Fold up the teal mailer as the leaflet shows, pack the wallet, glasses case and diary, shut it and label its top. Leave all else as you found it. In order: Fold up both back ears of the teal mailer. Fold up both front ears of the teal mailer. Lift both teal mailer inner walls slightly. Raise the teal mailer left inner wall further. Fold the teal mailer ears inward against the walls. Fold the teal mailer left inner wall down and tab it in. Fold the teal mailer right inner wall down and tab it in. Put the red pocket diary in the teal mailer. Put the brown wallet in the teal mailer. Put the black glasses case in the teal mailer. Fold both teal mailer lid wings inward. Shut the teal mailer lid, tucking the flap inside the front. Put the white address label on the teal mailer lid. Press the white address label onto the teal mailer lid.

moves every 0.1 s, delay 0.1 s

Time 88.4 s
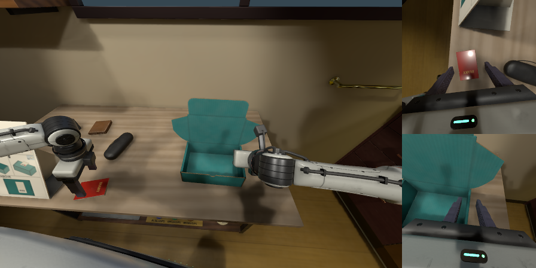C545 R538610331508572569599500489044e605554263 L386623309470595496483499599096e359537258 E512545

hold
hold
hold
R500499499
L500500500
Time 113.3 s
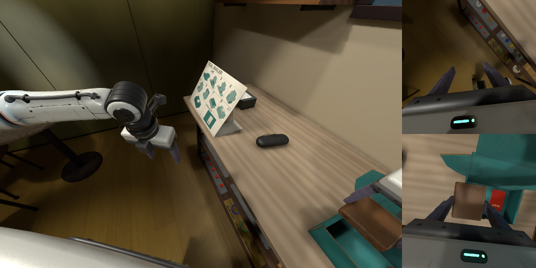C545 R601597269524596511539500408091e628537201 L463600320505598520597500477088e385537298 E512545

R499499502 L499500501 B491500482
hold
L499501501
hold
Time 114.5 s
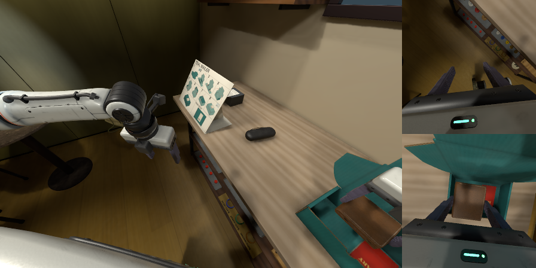C545 R603603270524597510539499408091e628538201 L463600319505598520597500477088e385537297 E512545

R507538505501499500500
R503536502
R501534501
R500531501
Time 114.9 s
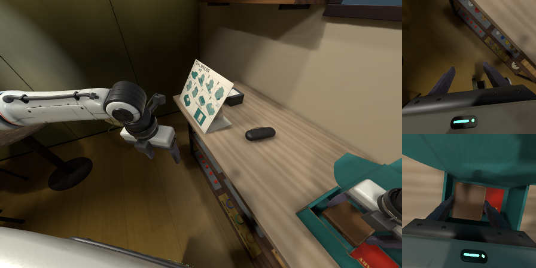C545 R605622272524597510540500408091e628542203 L463600319505598520597500477088e384537297 E512545

R500527500500500500497
R499521499500500500497
R500515500500500500511
R500509500
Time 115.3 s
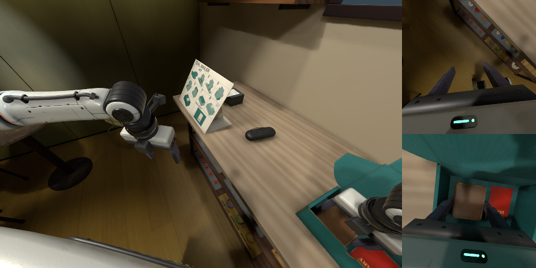C545 R605631272524597510540500408091e628544205 L463600319505598520597500477088e384537297 E512545

hold
hold
hold
hold
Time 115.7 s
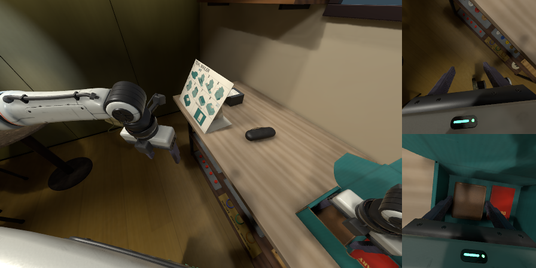C545 R606633272524597510540500408102e628545205 L463600319505598520597500477088e384537297 E512545

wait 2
R500478500
R499456500
R498448500
R497450499
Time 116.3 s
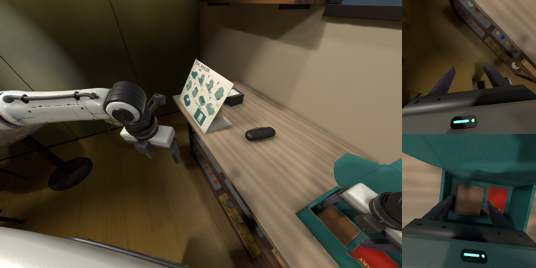C545 R605620273524597511540500409102e628542203 L463600319505598520597500477088e385537297 E512545

R489453494
R482459491
R487476493
R495492497
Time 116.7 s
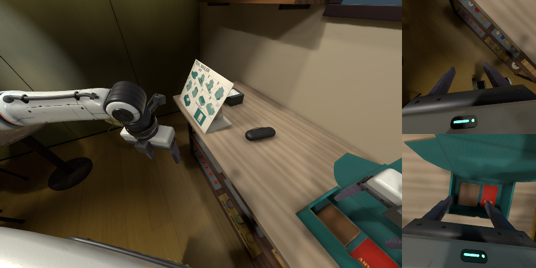C545 R600601270524596511540500409102e628539202 L463600319505598520597500477088e385537297 E512545

hold
hold
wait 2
R500500501
R499500501
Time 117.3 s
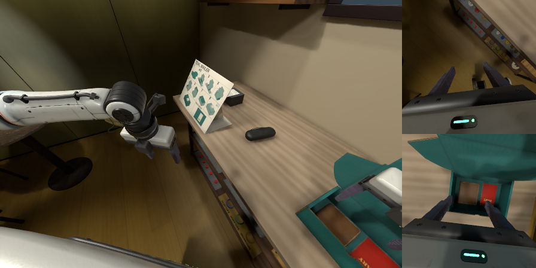C545 R599600270524597510540500408102e628539203 L463600319505598520597500477088e384537297 E512545

hold
hold
hold
B500500498
B500500491
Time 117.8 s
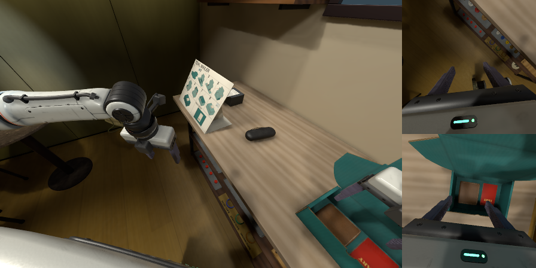C545 R599600270524597510540500408102e628539203 L463600319505598520597500477088e384537297 E512545

B500500481
B501500470
L501500500 B501500461
R501501499 B501500452
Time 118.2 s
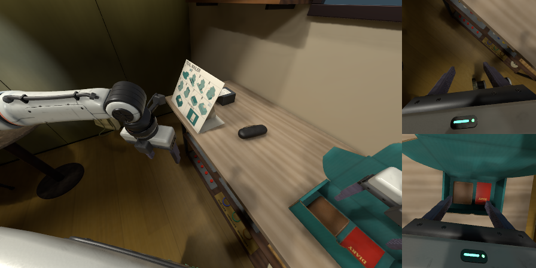C545 R599600270524597510540500408102e628539205 L463600319505598520597500477088e383537295 E512545

B501500445
B501500438
L501500500 B501500432
B501500428
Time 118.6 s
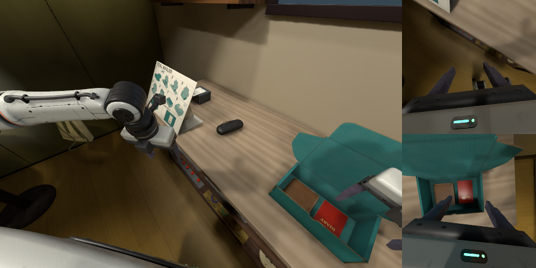C545 R599600270524597510540500408102e628539203 L463600319505598520597500477088e385537297 E512545

B501500425
B501500423
B501500422
B501500423
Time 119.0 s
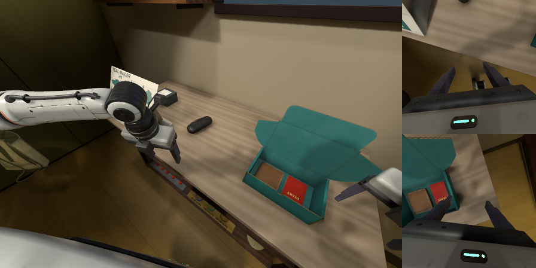C545 R599600270524597510540500408102e628539207 L463600319505598520597500477088e382537294 E512545

B501500426
B501500429
B501500434
B501500440
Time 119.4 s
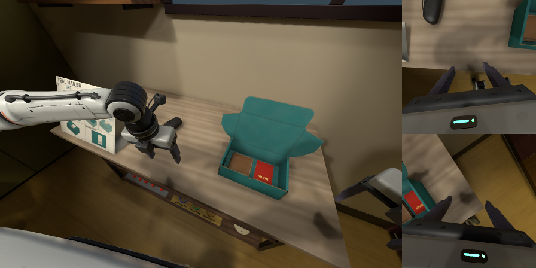C545 R599600270524597510540500409102e628539202 L463600319505598520597500477088e385537298 E512545

B501500447
B501500455
L499500500 B501500464
B500500473
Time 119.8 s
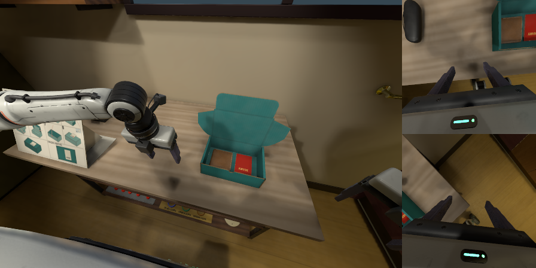C545 R599600270524597510540500409102e628539204 L463600319505598520597500477088e384537296 E512545

R500499501 B500500483
R499499501 L499500500 B500500493
R499500501 L499500500
hold
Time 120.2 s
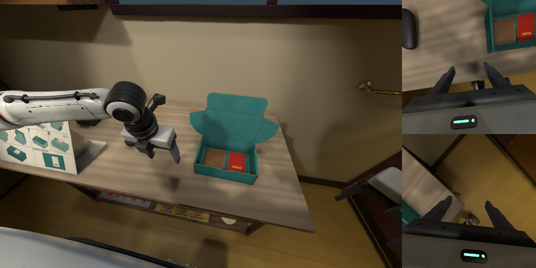C545 R599600270524597510540500409102e628539203 L462600319505598520597500477088e385537297 E512545

hold
hold
L483504520500502500500
L466507540501504500500
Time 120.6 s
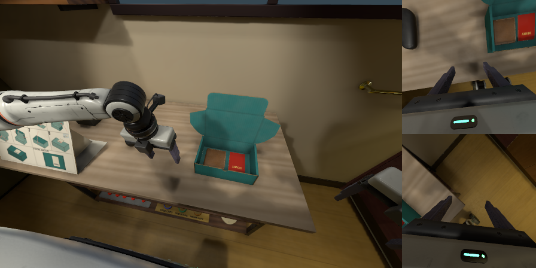C545 R599600270524597510540500408102e628539203 L462601320505598520597500476088e384537297 E512545

L459509546501504500500
L459508546501504500500
L460508547501504500500
L460509547501504500500
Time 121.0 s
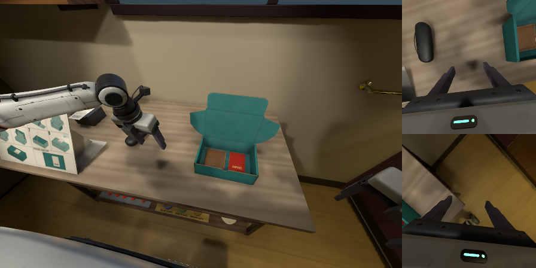C545 R599600270524597510540500408102e628539203 L444604341507598521596499470088e376539289 E512545

L460509547502504500500
L460508546502504500500e502499503
L460508546501504500500
L460507547502504500500
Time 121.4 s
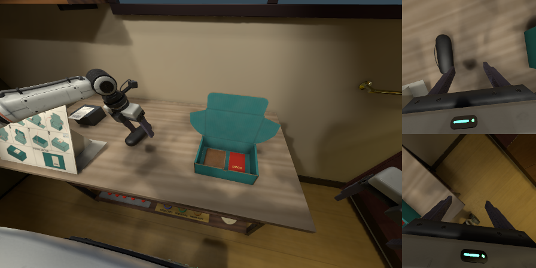C545 R599600270524597510540500408102e628539203 L427608362509597521593499464088e375539288 E512545

L461508547502504501500
L464508543502504501500
L479505526
L493502509
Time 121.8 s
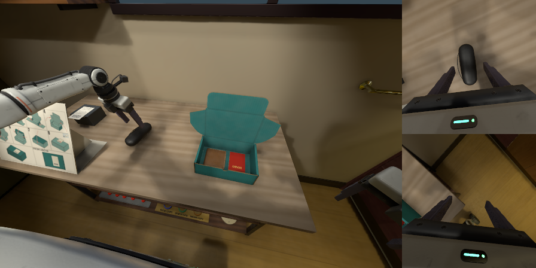C545 R599600270524597510540500408102e628539203 L411611381510597522591499458088e381541294 E512545

hold
hold
L502515498500500500500
L503530497
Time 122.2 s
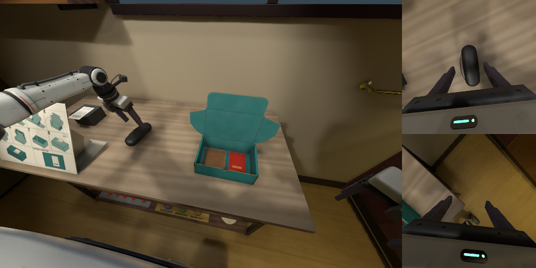C545 R599600270524597510540500408102e628539203 L410612382510597522591500458088e382541295 E512545

L503533498
L501530499e503508501
L500530500e505508503
L500528500
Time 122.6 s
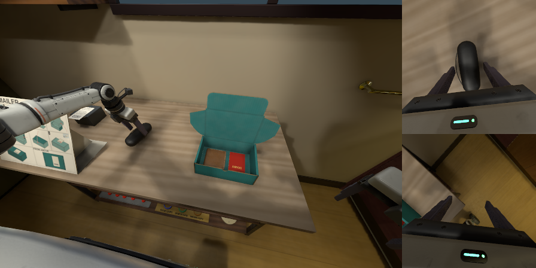C545 R599600270524597510540500408102e628539203 L411627381510597522591500458088e383546295 E512545

L500517500
L500505500
L500500500
hold
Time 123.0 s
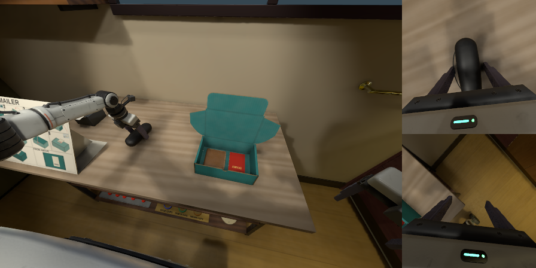C545 R599600270524597510540500408102e628539203 L411633381510597522591500458088e384549296 E512545

L500500500500500500497
L500500500500500500497
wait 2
L500500500500500500497
hold
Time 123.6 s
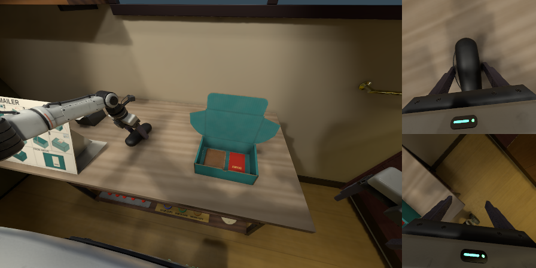C545 R599600270524597510540500408102e628539203 L411633381510597522591500458082e385549296 E512545

L500500500500500500497
hold
L500500500500500500497
hold
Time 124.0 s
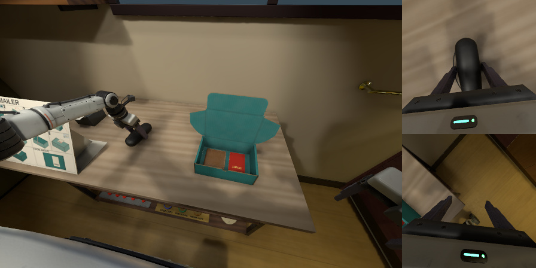C545 R599600270524597510540500408102e628539203 L411633381510597522591500458079e384549296 E512545

L500500500500500500497
hold
L500500500500500500497
hold
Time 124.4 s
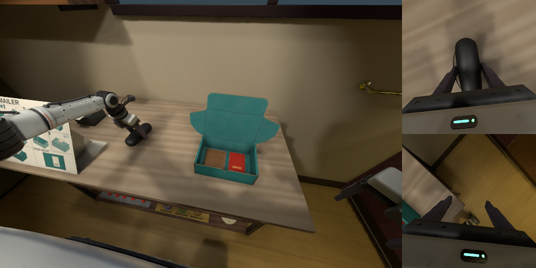C545 R599600270524597510540500408102e628539203 L411633381510597522591500458070e385549296 E512545

L500500500500500500497
hold
L500500500500500500497
hold
L500500500500500500497
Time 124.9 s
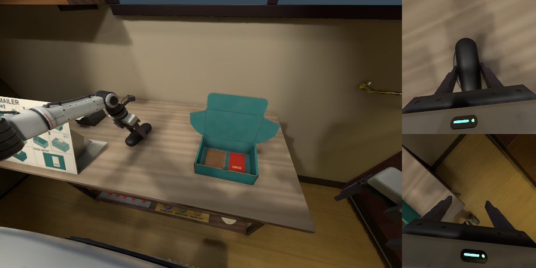C545 R599600270524597510540500408102e628539203 L411633381510597522591500458065e385549296 E512545

hold
L500500500500500500497
L500500500500500500497
L500500500500500500497
L500500500500500500497
L500500500500500500497
L500500500500500500497
L500500500500500500497
L500499500500500500497
L500499500500500500497
L499499500500500500497
L499499500500500500497
L500500500500500500497
L501500500500500500497
R498498507501494500497 L502488499500501500497
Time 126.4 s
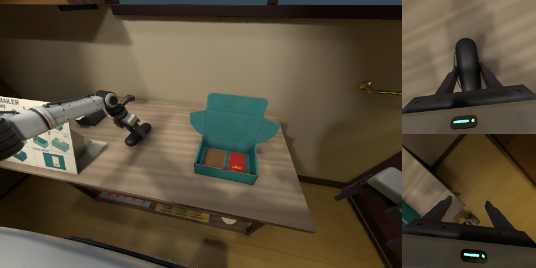C545 R599600270524597510540500408102e628539203 L411633381510597522591500458064e384549296 E512545

R494494519501483500497 L503467497500502500497
R492491526502476500500 L511459491500504500497
R491491528503474500500 L524468480500508500497
R491491529503474500497 L534478472500512500497
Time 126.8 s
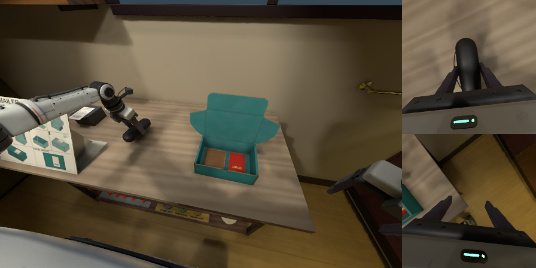C545 R597598277521596517559501420101e629540206 L413622379511597522589500455064e382545294 E512545

R491491529502474500497 L538482468500514500500e491492492
R490491529503474500497 L540484466499515500500e494490495
R490491528503474500497 L541484466499515499500
R490491528503474500497 L542484466499516499497
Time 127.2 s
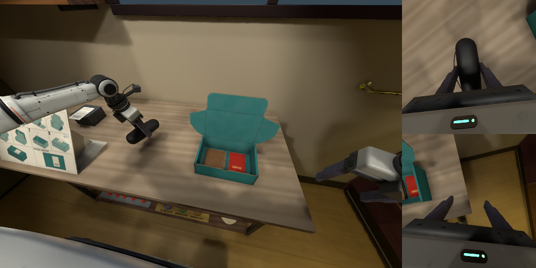C545 R593594290512596527586504450095e628542212 L429613365514597520579501438064e377541290 E512545

R490491528503474500497 L542485467499516500497
R491491527502474500497 L544488470499515500497
R490491527502474500497 L546490474499515499497
R489491527503474499497 L547493477499516499497
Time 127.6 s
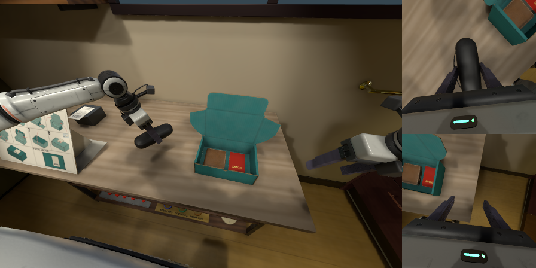C545 R588589304497595532600505493087e627544221 L451606349519597515560501420064e380540293 E512545

R490491526503474499497e496501519 L549495480500516500497e522498521
R490491526503474500497 L551497484500515500497e528498523
R490491526503474500497 L553498487500515499497e533499524
R490491526503474500497 L553500487500516499497
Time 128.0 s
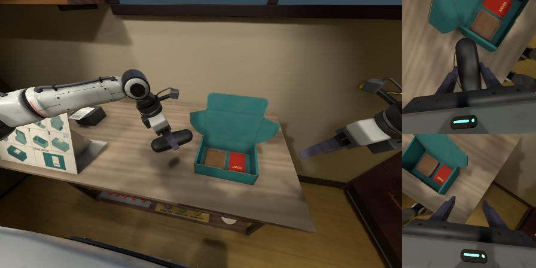C545 R584586316484593533594504533081e625546231 L473604340522597510539500408064e392540303 E512545

R490490526503475500497 L553500488500516500497
R490490525503475500497 L553499487500516500497
R490491525503474500497 L553499487500516499497
R491492525503474499497 L552500488500515499497e545500514
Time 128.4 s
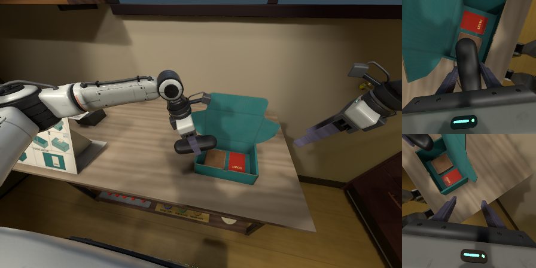C545 R580581327472592527574503567075e620546245 L496604334523597504514500401064e411541311 E512545

R491491525503474499497 L552500488500515500497e546497511
R491491524503474499497 L542500490500517500497
R491491524503474499497 L526501494500519499497
R493493519502481500497 L512506503500516499497
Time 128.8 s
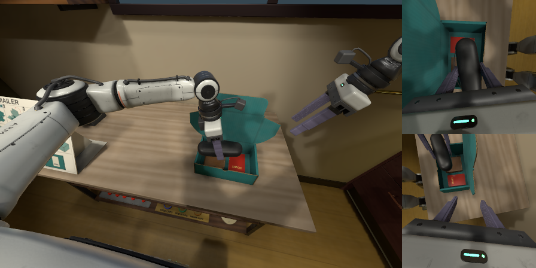C545 R576577337464591518546500589071e613544256 L515604329523597498492500400064e426540314 E512545

R497497509501492500497 L506515514500509499500
R501500502501498499497 L504524515500504499500
R501501500501500499497 L502533508501501500500
R500500500500501500497 L500534502
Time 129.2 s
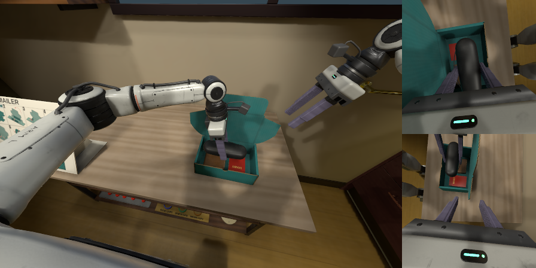C545 R574576342461591513528498596063e607541264 L519613334524597493475499403064e433546314 E512545

R500500500500501500497 L499529500
R500500500500500500497 L499523500
R500500499500500500497 L500518500e502506499
R500500500500500500497 L500512500500500500511
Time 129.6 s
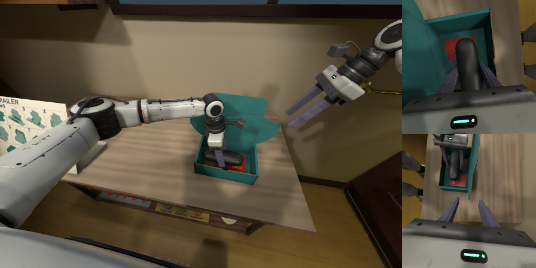C545 R574576342461591513529498596059e607541263 L519624334523597494476500403064e433551313 E512545

R501500500500500500497
R500500500500500500496
hold
L500500500
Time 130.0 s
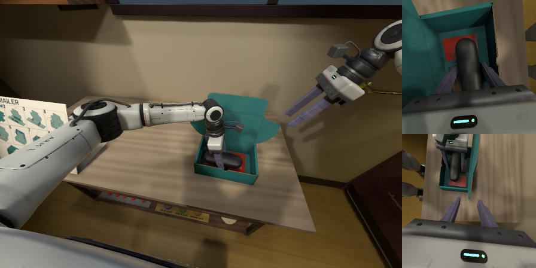C545 R574576342461591513529498596052e607541263 L519627334523597494476500403075e433552313 E512545

hold
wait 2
R494511503500499500497 L500474500
R488522506 L500448498500500500497
R486527506 L498442491500499499500e489472503
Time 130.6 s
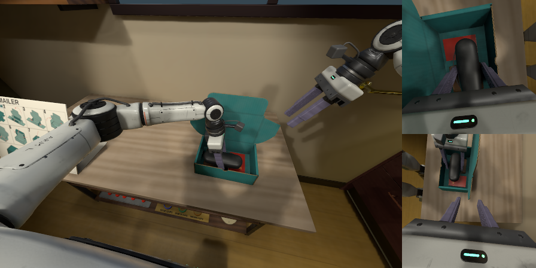C545 R573578343461591513528498596052e607542264 L520623334523597494476500403075e433550313 E512545

R486525505 L495448484499498498500e486473502
R491515502500500500497 L493448492499497495500
R497505500 L490450505499495493497
R500499500501500500497 L476460517499495494500
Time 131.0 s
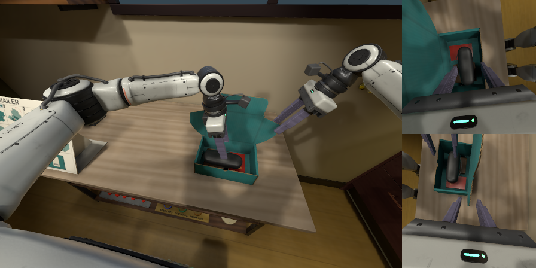C545 R568588345461591513528499596046e605547265 L517595330529596496480502402069e423537314 E512545

L461473524499497496497
R500500501500500500497 L453480528499498497500
Re499499501 L451483529499499498497e468494490
L451484529500499499500
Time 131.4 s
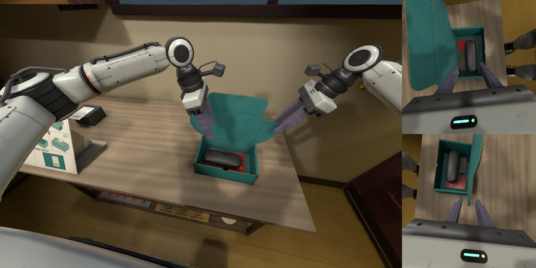C545 R568588345461591513528498596040e605547265 L500583341536593496485501401063e408535310 E512545

L452483529500499499497
L459486532500498498500
L471490534500498498497
L494503530500498498500
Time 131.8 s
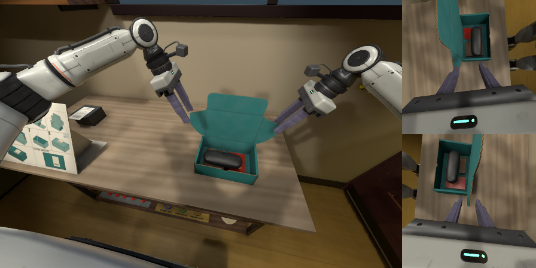C545 R568588345461591513528498596040e605547265 L482577353538592496487502401060e402534308 E512545

L514516524500498498497
L522528513
L520531503501499500497e510511504
L511520500e503506501
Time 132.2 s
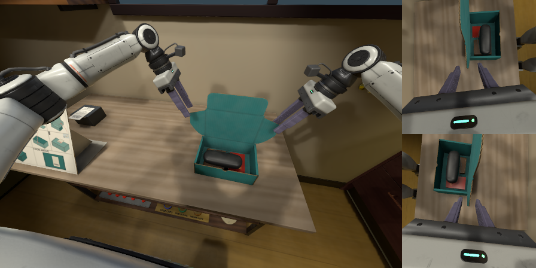C545 R568588345461591513528498596040e605547265 L486585363541591496489501401051e409538311 E512545

L504506500501500500497e499501499
hold
L500499500500500500497
hold
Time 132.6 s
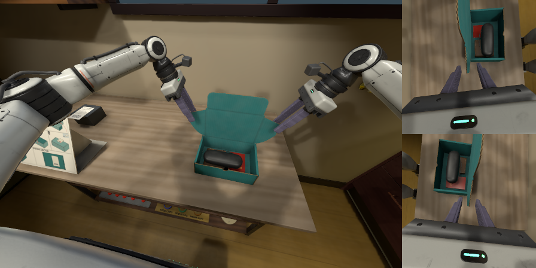C545 R568587345461591513528498596040e605547265 L488587363541591497489502401045e409537311 E512545

R500500500500500500460 L500500500500500500460
L501500499500500500460
L501500499500500500476
L500500500
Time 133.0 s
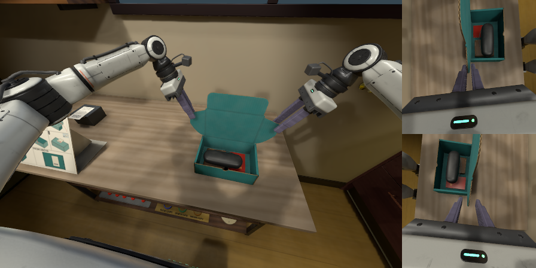C545 R568587345461591513528498596040e605547265 L488587363541591497489502401004e409537311 E512545

hold
hold
R500500500500502500500e503497497 L500500500500498500500
R498500496501511500500 L501500496500490500500
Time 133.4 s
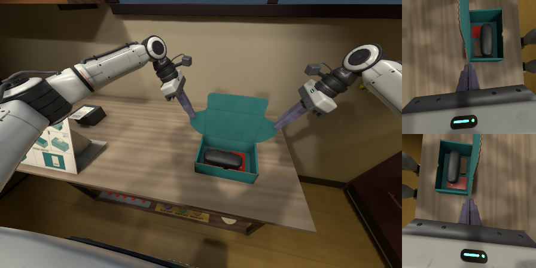C545 R568587345461591513528499596001e605547265 L488587363541591497489502401002e409538311 E512545

R495500492501520500500 L501500492500481500500
R494500490500523500500 L502500489500477500500
R493500491500524501500 L503500489500476500500
R492500492500524501500 L504499489499476500500
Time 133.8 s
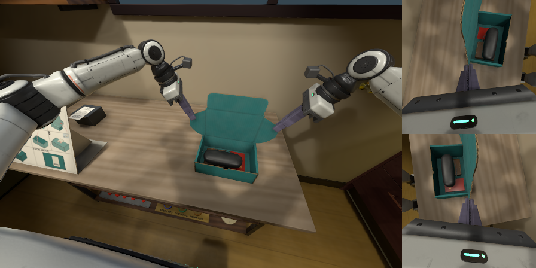C545 R567588342465591523551498586001e611549258 L488588360541591508513502401002e403538308 E512545

R492499492500524501500 L505499490499477500500
R491499493500524501500 L506499490499477500500
R490500494500524501500 L506500490499477500500
R490500494499524501500 L506500490499477499500
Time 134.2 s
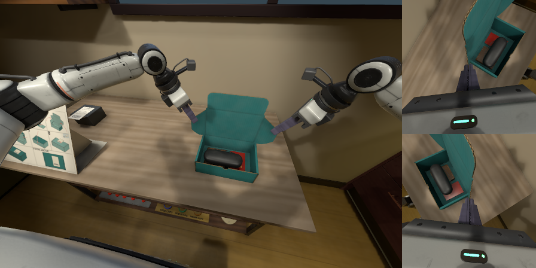C545 R563587338476591535579498561001e614550253 L489587356536591522548502412002e399537307 E512545

R490500495499524501500 L507500490499477499500e508494504
R490500495499524501500 L508500491499478500500e513491506
R489501495500524501500 L508501491499478499500
R488502495501523501500 L508502491501477498500
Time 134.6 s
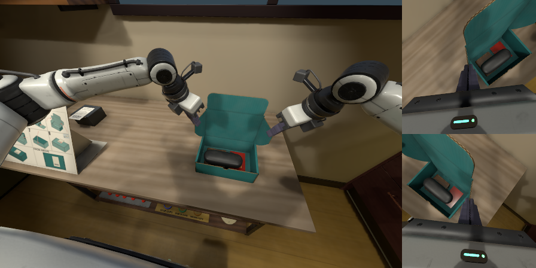C545 R558588336491590542597499523001e612551256 L493588351525590535579502438002e404534309 E512545

R488502495502523501500e490499513 L508502490502478498500
R488503494505522501500e489502512 L508504489505479497500
R489505492508521501500e488507510 L507506488508480495500
R489508490511519500500 L505509486511483494500
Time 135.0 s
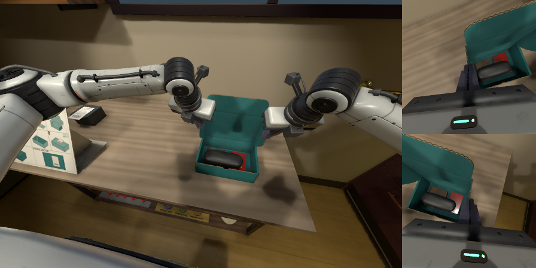C545 R553589333507587549599499487001e608552261 L496589347514587548595501469002e412534311 E512545

R490511489513516500500 L503512486514486494500
R492514487517511499500 L501515485517490493500
R494517485519507498500 L499518485519494493500
R495519485520504497500 L498520485520497493500e512525500
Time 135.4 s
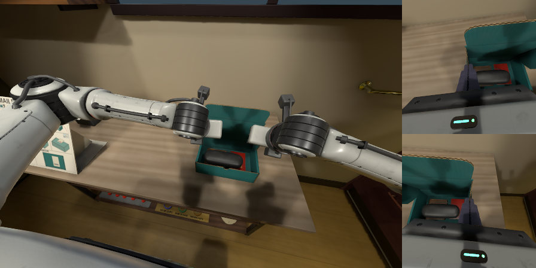C545 R549594328521571568594504467001e605561260 L497594340512571570599497487002e417542313 E512545

R497520487521502496500 L497521486521499494500e513526500
R499520488520498494500 L496521488521502497500e513524500
R501518489517495492500 L495519491518505500500
R501511494509497494500 L496512495510504500500
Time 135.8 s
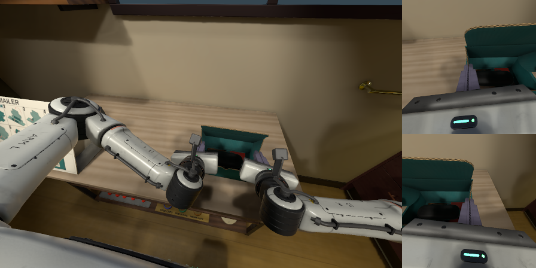C545 R547602322525546585594507468001e605570255 L496601335516545588599493485002e422550313 E512545

L499504498
hold
L500501499499500500500
R500500500500500500500 L500500500500500500500
